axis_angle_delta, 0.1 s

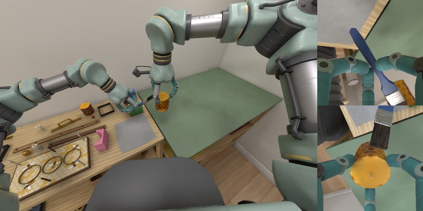R 457 -39 251, 0 0 -100, 90 -43 0, 56, tips 0 -33 146, 29 18 146, -35 20 146. L 475 85 167, 1 -54 -84, 99 -12 9, 7, tips 0 18 133, 8 -6 131, -3 -6 132. Base. Head -4 45. Camera 108 -4 548, 70 -5 -71, -6 -100 0

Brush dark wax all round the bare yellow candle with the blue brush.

right position: 0.0 0.0 0.1; rotation: -0.06 -0.01 1.00 1.7; gripper: 4.1; thumb: 0.1 1.5 -0.4; index: -2.1 -1.2 -0.9; middle: 2.1 -1.1 -0.7
left position: -0.1 -1.0 0.1; rotation: -0.01 0.99 -0.16 0.2; gripper: 0.0; thumb: 0.0 -1.2 -0.7; index: -1.1 0.7 -0.9; middle: 1.0 1.0 -1.0
base: 0.0 0.0 0.0
